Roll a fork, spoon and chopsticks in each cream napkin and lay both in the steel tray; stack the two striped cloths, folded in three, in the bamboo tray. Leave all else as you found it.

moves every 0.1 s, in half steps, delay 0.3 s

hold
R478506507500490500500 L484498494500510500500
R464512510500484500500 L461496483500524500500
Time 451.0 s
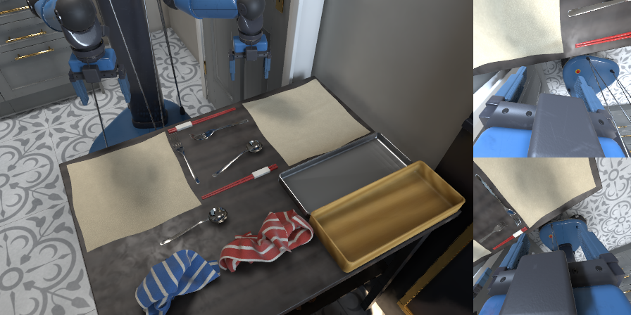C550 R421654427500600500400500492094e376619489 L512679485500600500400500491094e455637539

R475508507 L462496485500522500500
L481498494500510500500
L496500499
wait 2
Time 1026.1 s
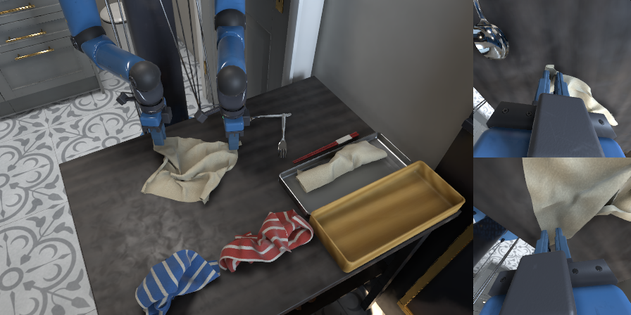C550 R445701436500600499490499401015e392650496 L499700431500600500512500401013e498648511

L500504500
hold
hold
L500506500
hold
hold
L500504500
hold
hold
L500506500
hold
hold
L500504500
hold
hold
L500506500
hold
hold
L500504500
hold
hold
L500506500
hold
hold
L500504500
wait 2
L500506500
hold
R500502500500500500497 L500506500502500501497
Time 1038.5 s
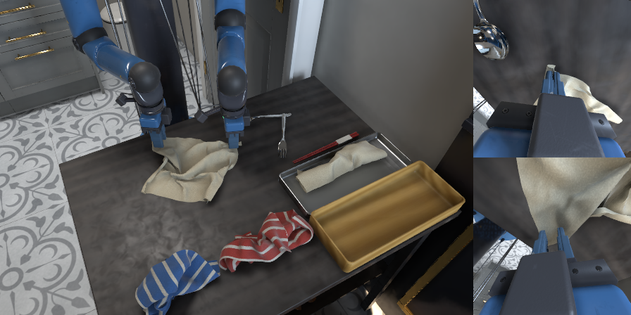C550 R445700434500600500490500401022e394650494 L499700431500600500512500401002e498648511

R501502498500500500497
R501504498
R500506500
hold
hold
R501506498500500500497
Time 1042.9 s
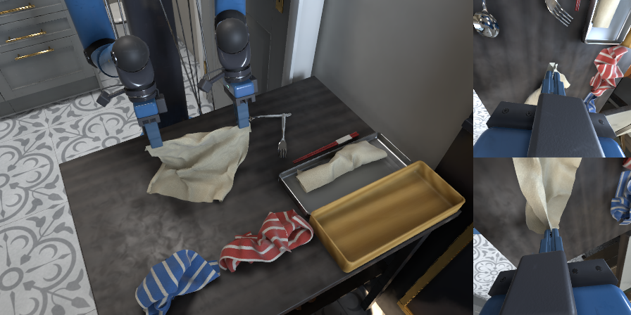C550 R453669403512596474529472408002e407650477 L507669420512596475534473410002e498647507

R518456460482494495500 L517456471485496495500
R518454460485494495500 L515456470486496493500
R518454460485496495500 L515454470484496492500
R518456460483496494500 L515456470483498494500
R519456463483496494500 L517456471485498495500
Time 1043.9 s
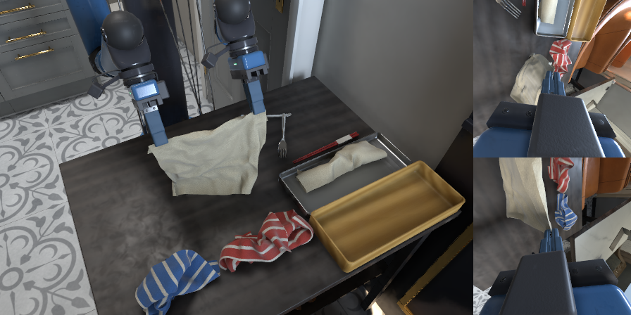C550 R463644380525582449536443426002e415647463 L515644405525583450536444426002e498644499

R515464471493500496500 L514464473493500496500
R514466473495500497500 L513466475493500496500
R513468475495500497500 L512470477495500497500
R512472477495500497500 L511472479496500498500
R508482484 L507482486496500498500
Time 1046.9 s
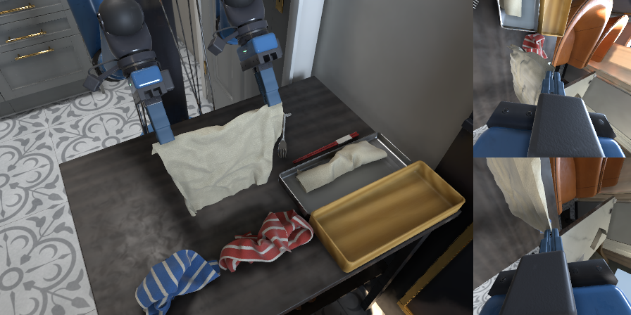C550 R469628367530574441534433434002e423641450 L521628393530574441534433434002e500638487

hold
hold
hold
hold
hold
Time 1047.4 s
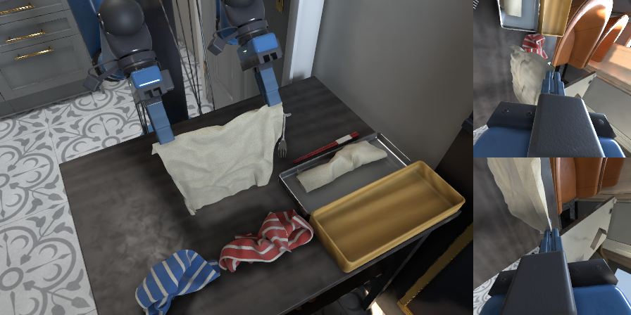C550 R469628367530574441534433434002e423641450 L521628393530574441534433434002e500638487

hold
R495514506 L498514508502500501500
R491530513504500502500 L495530515504500502500
R489538517 L492536521504500502500
R488538519505502503500 L490536524505500503500
R486540527507502504500 L485540529507502504500
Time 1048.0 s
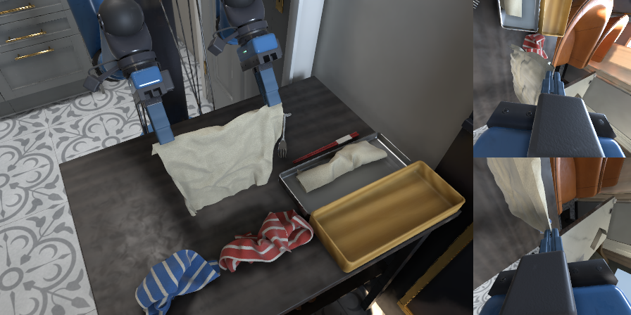C550 R469629367530575441534433434002e422641451 L521629394530575441534434433002e500638488

R483544534509500505500 L483544534509502505500
R481546537509500505500 L481546537509500505500
R480548539511500505500 L480546539511500505500
R479548541511500505500 L479546541511500505500
R479546541511500505500 L479546541511500505500
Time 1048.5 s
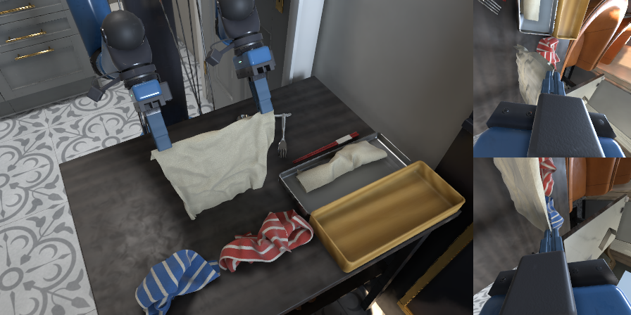C550 R465641374528579445535438430002e417645459 L518640401527579445535439429002e499642496

R479546541511500505500 L479548541511500505500
R479548541511500505500 L479548541511500505500
R478548543512500506500 L478548543512500506500
R477548545514500507500 L477548545514500507500
R477548545514500507500 L477546545514500507500
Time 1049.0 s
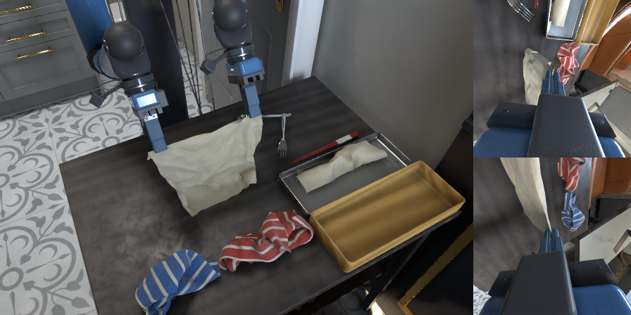C550 R460652384524584452538446425002e412649469 L513652411524585452538447424002e498646506

R477548545514500507500 L476546546514500507500
R479548545514500507500 L478548547514500507500
R479546545514500507500 L477548545514500507500
R476546546514500507500 L477546545514500507500
R476546546514500507500 L476546546514500507500
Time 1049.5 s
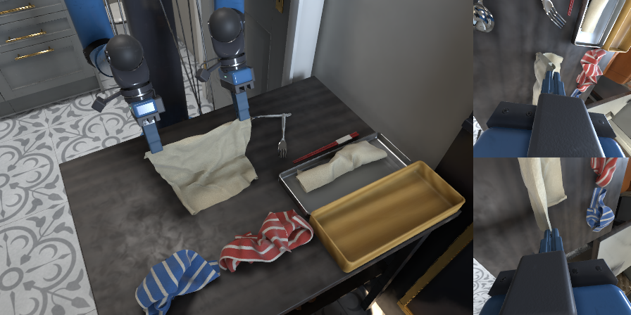C550 R453667397518592464541460418002e406651478 L506667424518592465541460418002e497649516

R476546546514500507500 L476546546516500508500
R476544546516500508500 L476544546516500508500
R476544546516500508500 L476544546514500507500
R476544546514500507500 L476544548514500507500
R476542546514500507500 L476540546514500507500
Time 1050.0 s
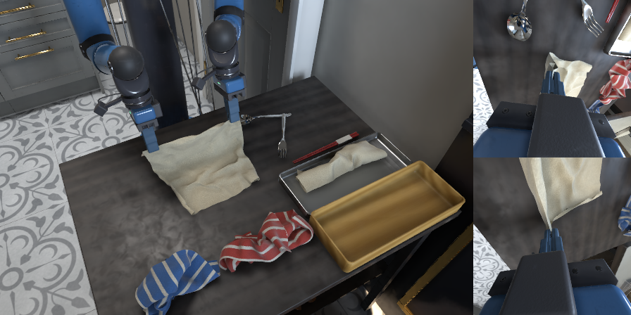C550 R447680409511597477543474414002e401651487 L500680436511597478544475414002e497650525

R477538545514500507500 L477536545514500507500
R480530539511500505500 L481530542512500506500
R482524536509500505500 L482526536509500505500
R483522534509500505500 L483522534507500504500
R484520532507500504500 L484518532507500504500
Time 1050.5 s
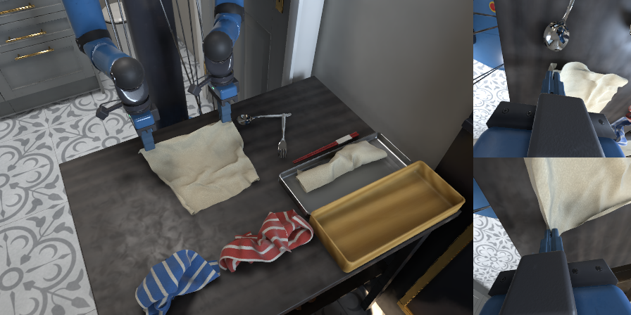C550 R441692422504599491545490411002e396651494 L493691449505599491545490411002e497651532

R485516530505500503500 L485516529506500505500
R486514527505500503500 L486514527505500503500
R492510516 L491510518504500502500
R495506509502500501500 L495504509
hold
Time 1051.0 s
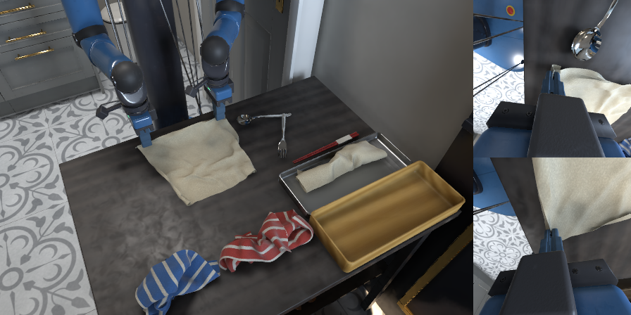C550 R436698431501600498545498411002e392650499 L488697458500600498545498411002e498651538

hold
L500500500
hold
R500500500500500500510 L500500500500500500510
R500500500500500500506 L500500500500500500506
L500502500
hold
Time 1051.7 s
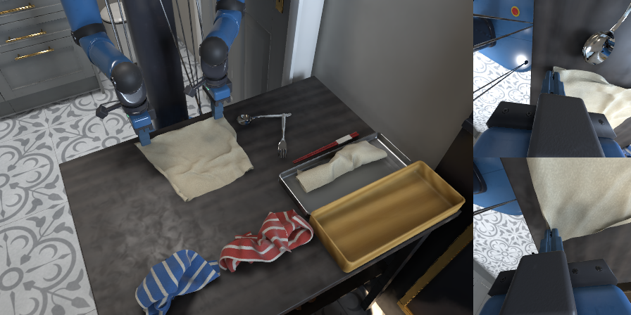C550 R435699434500600499545499411002e391649501 L487699461500600500545500411002e498651540

L500500500500500500497
hold
hold
hold
R500498500500500500507 L500500500500500500507
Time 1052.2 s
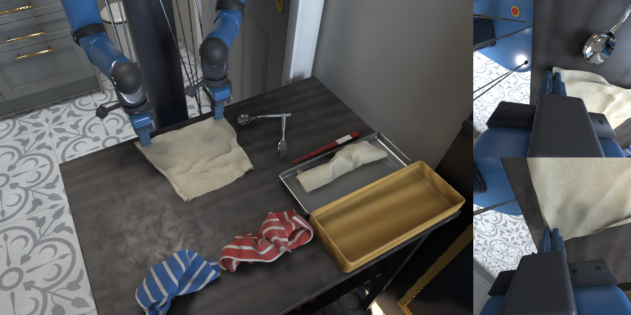C550 R435700434500600499545499411006e391649501 L487699461500600500545500411006e498651540

hold
hold
hold
hold
hold
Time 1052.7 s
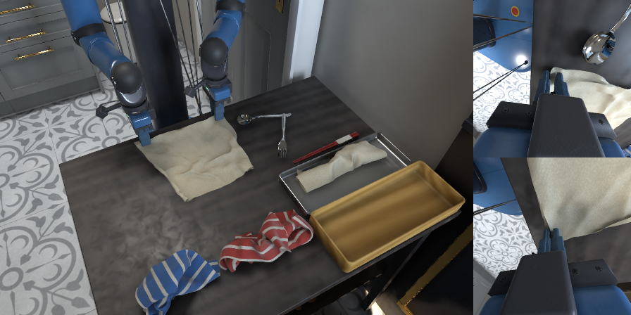C550 R435699434500600499545500411006e391649501 L487699461500600500545500411013e498651540

R500500500500500500507 L500500500500500500507
R500496500 L500498500
R500490500 L501492503
R500480500 L502480501
R502470501 L504470502
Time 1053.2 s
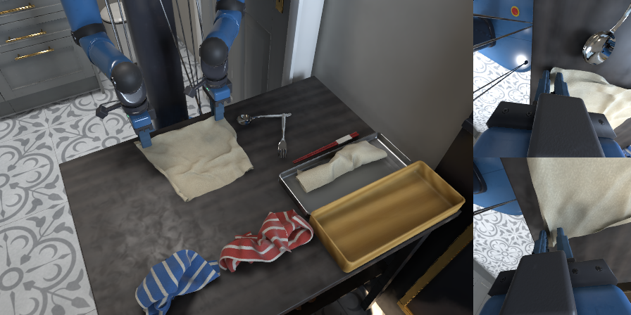C550 R435699434500600499545500411020e391649501 L487699461500600500545500411013e498651540

R506466501500498500500 L509466500
R511466501500496500500 L517466497
R526472502502492501500 L535472493498500504500
R542480501503488499500 L556478488497500505503
R552486499501486498500 L568484485497500505500
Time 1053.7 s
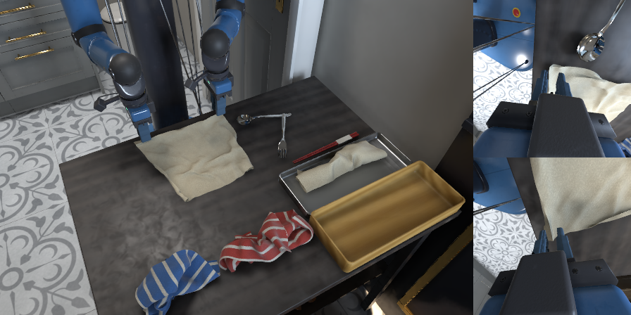C550 R435693434500600499545499411020e392650500 L488693461500600500545500411020e498651539

R558488500500484500503 L573486484497500505505
R560490501500482500500 L575488484497500505500
R560490501500484500500 L576488483497500505500
R557490502501484498500 L576488483497500505500
R557490502501484498500 L575488484497500505503
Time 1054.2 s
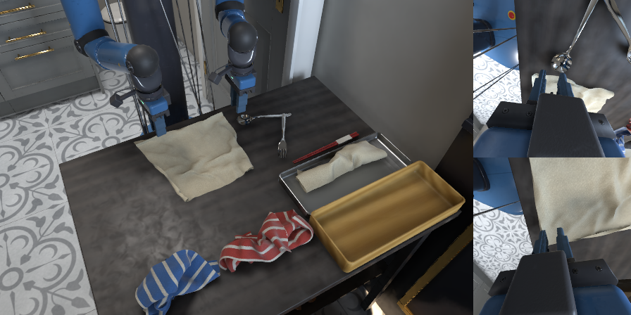C550 R448688434500600500557500418020e396651492 L505687458494600497545500411025e497651536

R562490502500482500500 L575490484497500505500
R566492502500480500500 L574492482497500505500
R572496503503480499500 L573496479497498505500
R580500507501478498500 L573500476497498505500
R586502508500476500500 L571504475497500505500
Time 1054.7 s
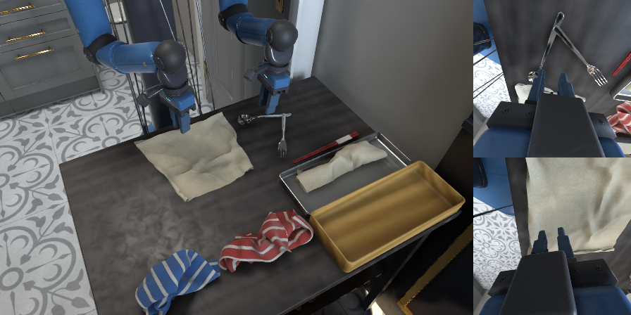C550 R465685435500600500569500428023e405651483 L526684453488599494545500411028e501651527

R588502507500474500500 L569506475495500504500
R589502507501474498500 L569508475495500506500
R588502509501474498500 L569508475496500507500
R589502507499474497500 L569506475497500505500
R589502507498474499500 L570506473495500504500
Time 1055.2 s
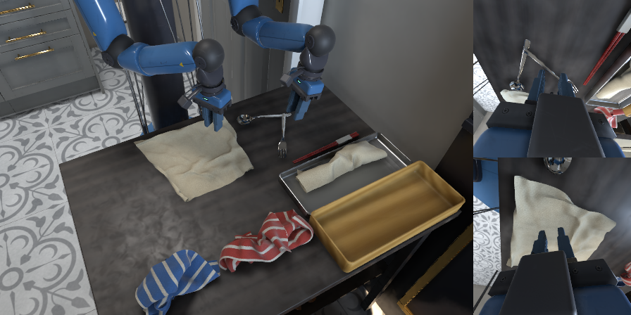C550 R488685436500600500584501446023e420648475 L546685446482598491546500411028e510648516

R589502507500476500500 L569506475495500504500
R589502507501476498500 L569506475497500505500
R586504508501476498500 L565508477497500505500
R581506508501476498500 L557510480497500505500
R572512508498480499500 L542516483
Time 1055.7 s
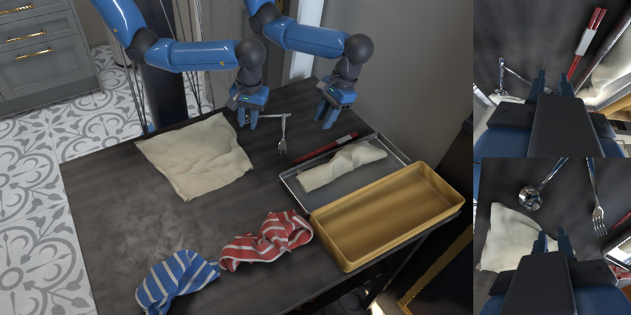C550 R513686438499600500595501467023e438641470 L565687439476596488545500411028e524642505

R561518504498484499500 L528520489497500501500
R552520504501488498500 L516522495
R541518503501490498500 L510520498
R528512503 L505514498
R515506501498496499500 L503508499
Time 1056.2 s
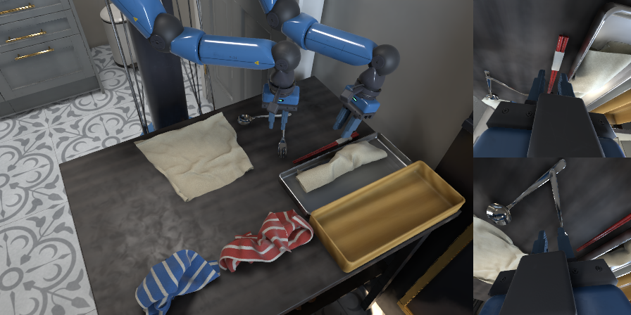C550 R533690440499600500599501486023e456630467 L578692435472595486545501411028e536634498

hold
R500500500
hold
hold
R497510501 L498506499
R497518501501502498500 L496512498
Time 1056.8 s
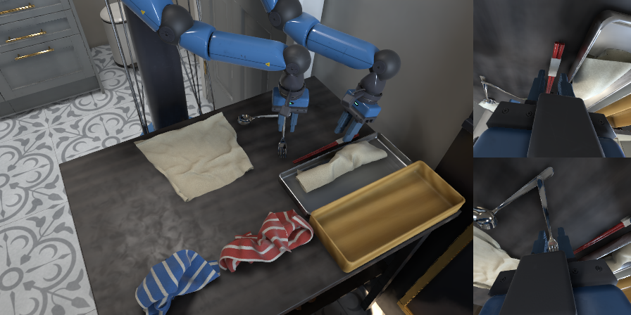C550 R538693441500600500600500491023e463624466 L579695435472595486545500411028e537633497

R496522500 L497514496
R496522500500502500500 L499514497500498500500
R495522502 L498514499
R497518501500502500500 L498514499
R497512501 L499508497
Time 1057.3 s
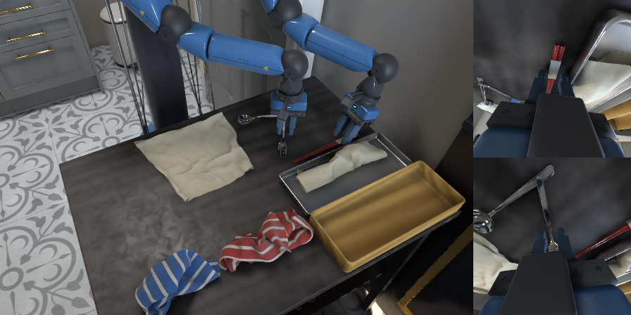C550 R537697441501600501599500490023e462624465 L578697434472595486545500411028e537633497

hold
hold
R500500500500500500493 L500500500500500500493
hold
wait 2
L499500502500500500493
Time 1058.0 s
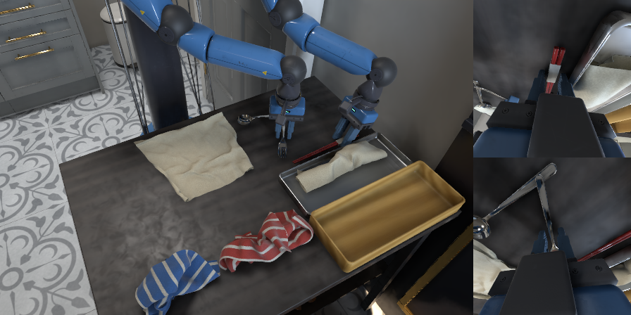C550 R537700441500600501599500488023e463624465 L578700434472595486546500411028e537632497

R500498500500500500494
L500500500500500500493
R500500500500500500497
hold
R499500502500500500497
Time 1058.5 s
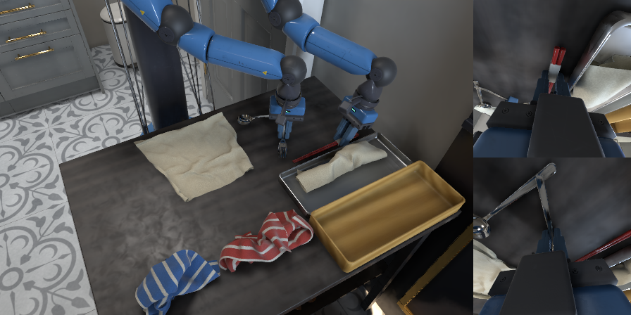C550 R537700441500600501599500488010e463624465 L578700434472595486546500411016e537632497

hold
R500500500
hold
hold
hold
hold
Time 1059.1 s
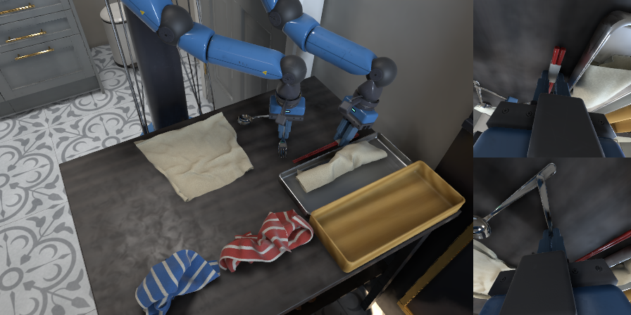C550 R537700441500600501599500488007e463624465 L578700434472595486546500411016e537632497

R500484500 L500494500
R498466499 L499488502
R494462499500504500500 L497484501
R487466498500508500500 L497482501
R475476492500514500500 L495476504
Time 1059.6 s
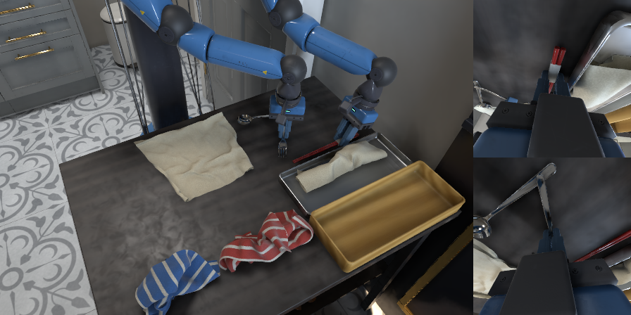C550 R537699441500600501599500488007e462624465 L578699434472595486546500411016e537632497

R458486485500520500500 L492472507
R448494483500524500500 L492470507
R444496483500528500500 L492468507
R442498482500530500500 L488470510
R442498482499528502500 L483474512
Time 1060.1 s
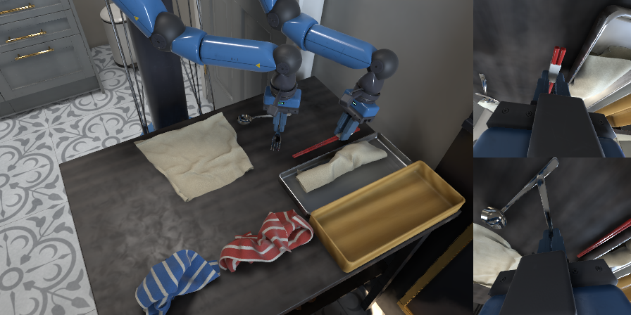C550 R531691439501600500598500478007e456630466 L577694435472595486546500411016e536634498

R442498482499528502500 L474482511
R443498480500528500500 L465490511
R443498480500528500500 L457496514
R442498482499530502500 L454498515
R442498482499530502500 L454500515
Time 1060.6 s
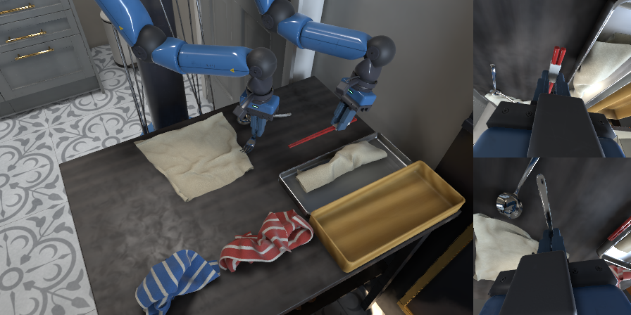C550 R516690434501600500588500453007e443639467 L573687437473595486546500411016e532637501

R444498483500526500500 L454500515
R445502481500524500500 L454500515
R446504482502522501500 L456498516500502500500
R448506483502522501500 L456498516
R448506483499520502500 L454500515
